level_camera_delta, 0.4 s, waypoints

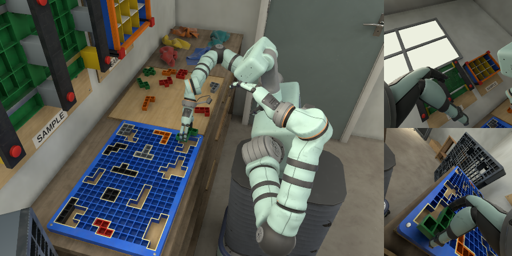R -6 880 997, 0 100 1, -35 1 -94, 72, tips 13 -4 105, 17 81 106, 4 81 105. L 152 480 686, -50 58 65, 59 77 -24, 81, tips 13 10 103, 18 -89 104, 3 -90 105. Base. Camera 954, 1 65 76, 100 -2 0

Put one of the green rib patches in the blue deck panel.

R496512454499490500485t500515502i500489501m500494500 L500500500500500500500 B500500500
